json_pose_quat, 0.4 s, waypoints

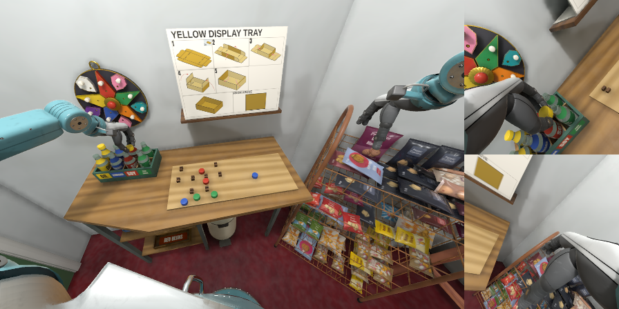R 565 -254 338, 0 0 -100, 100 0 0, 96, tips 15 -12 123, 21 106 124, 4 106 125. L 462 542 187, 0 0 -100, -96 -27 0, 21, tips 15 -29 124, 21 -66 125, 4 -65 125. Base. Camera 123 22 594, 69 19 -70, 26 -96 0
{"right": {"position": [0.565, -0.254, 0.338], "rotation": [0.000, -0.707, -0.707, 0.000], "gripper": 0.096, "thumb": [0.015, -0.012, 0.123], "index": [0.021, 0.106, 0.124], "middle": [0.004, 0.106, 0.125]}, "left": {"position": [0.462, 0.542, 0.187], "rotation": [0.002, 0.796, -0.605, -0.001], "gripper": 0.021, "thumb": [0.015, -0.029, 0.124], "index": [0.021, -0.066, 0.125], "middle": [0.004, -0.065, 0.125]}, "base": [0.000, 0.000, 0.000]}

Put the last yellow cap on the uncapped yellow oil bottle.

{"left": {"position": [0.428, 0.668, 0.189], "rotation": [0.001, 0.841, -0.541, -0.001], "gripper": 0.006, "thumb": [0.016, -0.039, 0.121], "index": [0.020, -0.060, 0.124], "middle": [0.004, -0.061, 0.124]}}
